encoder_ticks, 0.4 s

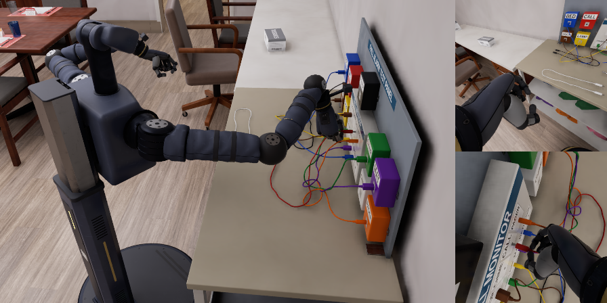R joints 80 47 -64 69 -126 96 -7, 688 -442 142, 75 -1 -66, -58 -50 -64, 0, tips 18 37 107, 19 57 108, 7 43 74, -10 40 66, -22 39 60. L joints 106 88 -86 132 90 -60 62, 437 251 224, 4 -50 -87, -100 -7 0, 13, tips 17 -27 107, 17 -67 107, 6 -43 74, -10 -40 66, -21 -39 59. Torso joints 594. Base. Camera -424 -1126 941, 53 63 -57, 75 -66 -4
2956,2582,1317,2835,620,3135,1971,0,18,37,107,19,57,108,7,43,74,-10,40,66,-22,39,60,3257,3045,1065,3546,3075,1366,2758,13,17,-27,107,17,-67,107,6,-43,74,-10,-40,66,-21,-39,59,594,0,0,2048

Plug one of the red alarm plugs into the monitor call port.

2956,2582,1317,2835,620,3135,1971,1,23,66,82,26,27,82,7,43,71,-10,40,63,-21,39,58,3257,3046,1065,3547,3075,1366,2758,13,17,-27,107,17,-67,107,6,-43,74,-10,-40,66,-21,-38,59,594,0,0,2048
